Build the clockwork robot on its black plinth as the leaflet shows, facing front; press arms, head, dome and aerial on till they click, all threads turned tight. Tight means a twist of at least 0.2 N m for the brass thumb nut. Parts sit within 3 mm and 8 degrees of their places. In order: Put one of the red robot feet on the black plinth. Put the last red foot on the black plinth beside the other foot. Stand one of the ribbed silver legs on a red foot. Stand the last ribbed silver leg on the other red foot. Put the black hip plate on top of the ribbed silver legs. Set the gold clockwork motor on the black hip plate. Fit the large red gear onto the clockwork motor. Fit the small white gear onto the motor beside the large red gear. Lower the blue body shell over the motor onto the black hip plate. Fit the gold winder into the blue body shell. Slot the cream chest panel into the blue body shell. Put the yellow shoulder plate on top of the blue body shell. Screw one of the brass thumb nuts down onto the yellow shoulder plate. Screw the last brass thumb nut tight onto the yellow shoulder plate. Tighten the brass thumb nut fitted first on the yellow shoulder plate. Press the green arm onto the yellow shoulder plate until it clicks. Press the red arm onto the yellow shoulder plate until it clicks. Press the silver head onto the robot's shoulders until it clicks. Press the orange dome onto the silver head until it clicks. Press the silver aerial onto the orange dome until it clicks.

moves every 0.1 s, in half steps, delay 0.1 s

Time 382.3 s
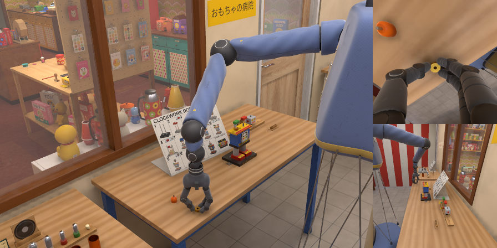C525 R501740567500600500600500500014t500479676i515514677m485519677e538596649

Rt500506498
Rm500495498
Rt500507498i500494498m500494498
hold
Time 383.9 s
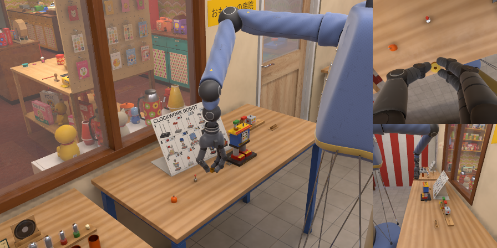C525 R522707602499600500592501540012t500480676i515513678m485518677e553562687

R562464601500462498500e567448588
R560460601500462498500e573444588
R562462601500460498500e578448583
R560462599502460498500e583450579
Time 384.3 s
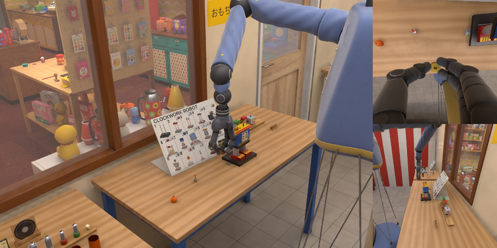C525 R534699622499600499578502562012t500480676i515513678m485518677e565553702

R560462599502462498500e590454577
R560462599502464498500e596456576
R560462601500464498500e607454574
R560464601500466498500
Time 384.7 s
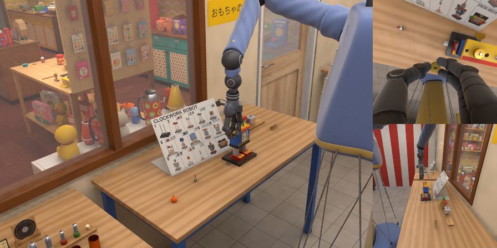C525 R549690648499600499553501585012t500480676i515513678m485518677e592540724

R560466599502468498500
R561474597502472498500e614476558
R556486592502476498500
R547502576502482498500e597526552
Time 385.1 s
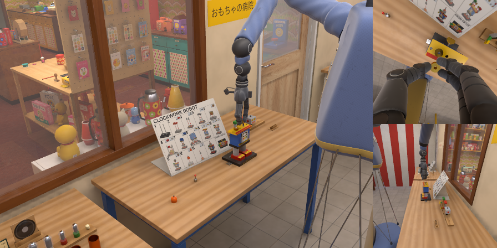C525 R563684669499600499533501594012t500480676i515513678m485518677e618535738

R536518559500486498500e585564551
R521526535500490498500e557574539
R511528515e526566522
R503520503502498500500t500508497i500493497e510546510
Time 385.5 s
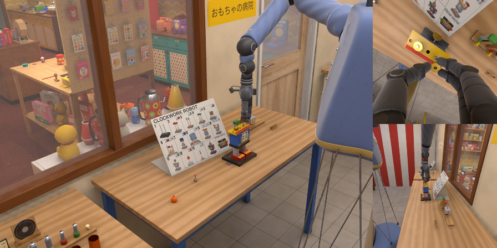C525 R568689678500600499526501597012t500480676i515513678m485518677e632549747

Rt500506498i500495498m500494498e509530506
R501502496502500500500
Rm500495498
hold
